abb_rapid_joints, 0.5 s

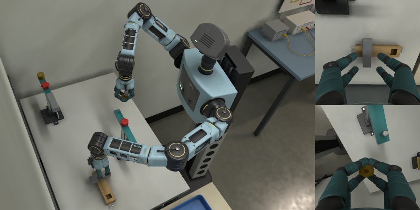R joints 131 29 -115 108 123 -78 78, 411 -79 1046, 0 1 -100, 98 -19 0, 0, tips 21 -3 126, 19 7 128, -19 5 127, -19 -10 129. L joints 89 30 -93 63 -89 86 135, 593 203 911, 0 0 -100, -19 98 0, 43, tips 19 30 131, 19 -30 131, -19 -30 131, -19 30 131. Torso joints 669. Base. Camera 698 829 2125, -30 -58 -76, -94 33 12
T_ROB_R: MoveAbsJ [130.9,29.4,-114.8,107.9,122.8,-78.0,78.3], vmax, fine, tool0;
T_ROB_R: g_MoveTo 0.0;
T_ROB_R: Set_thumb [21.0,-3.5,126.1];
T_ROB_R: Set_index [18.6,7.2,127.9];
T_ROB_R: Set_middle [-18.6,5.4,127.5];
T_ROB_R: Set_ring [-18.6,-10.1,129.4];
T_ROB_L: MoveAbsJ [89.2,29.6,-93.3,63.2,-89.2,86.4,134.8], vmax, fine, tool0;
T_ROB_L: g_MoveTo 43.3;
T_ROB_L: Set_thumb [18.6,29.6,131.1];
T_ROB_L: Set_index [18.6,-29.9,131.4];
T_ROB_L: Set_middle [-18.6,-29.9,131.4];
T_ROB_L: Set_ring [-18.6,29.7,131.2];
Set_torso [669.3];
Set_base [0.0,0.0,0.0];

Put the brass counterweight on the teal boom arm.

T_ROB_R: MoveAbsJ [128.9,19.1,-111.5,89.4,126.4,-84.7,72.5], vmax, fine, tool0;
T_ROB_R: Set_thumb [18.1,-3.6,126.3];
T_ROB_R: Set_index [18.6,-1.7,123.7];
T_ROB_R: Set_middle [-18.6,-1.9,124.0];
T_ROB_R: Set_ring [-18.6,3.9,123.0];
T_ROB_L: MoveAbsJ [89.2,29.7,-93.3,63.5,-89.2,86.4,134.9], vmax, fine, tool0;
T_ROB_L: g_MoveTo 43.1;
T_ROB_L: Set_thumb [18.6,29.4,131.1];
T_ROB_L: Set_index [18.6,-30.3,131.4];
T_ROB_L: Set_middle [-18.6,-29.9,131.5];
T_ROB_L: Set_ring [-18.6,29.8,131.1];
Set_base [0.0,0.1,0.0];
